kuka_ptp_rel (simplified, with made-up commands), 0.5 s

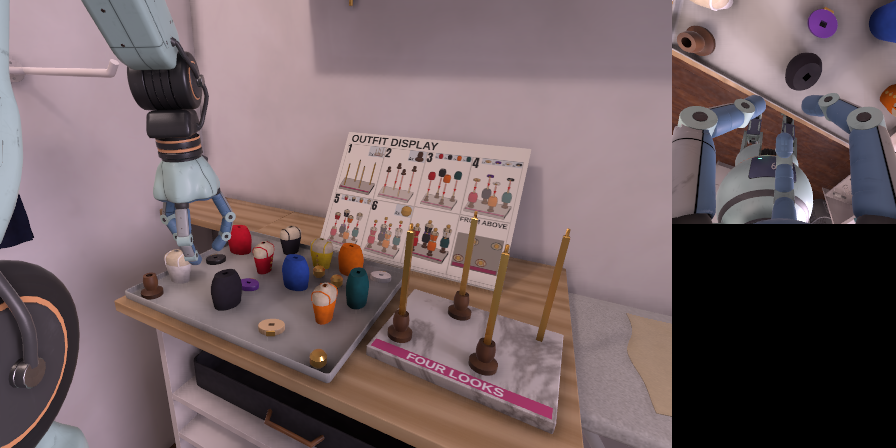R joints -8 5 125 -5 40 119, 377 40 128, 8 -4 -100, -31 -95 1, 40, tips 0 -28 147, 24 14 146, -24 14 146. Torso joints 303. Base. Camera -143 -244 385, 93 11 -36, 13 -99 3

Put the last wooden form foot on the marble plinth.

PTP_REL {A1 -11.47, A2 10.77, A3 -12.19, A4 1.07, A5 5.44, A6 24.76}
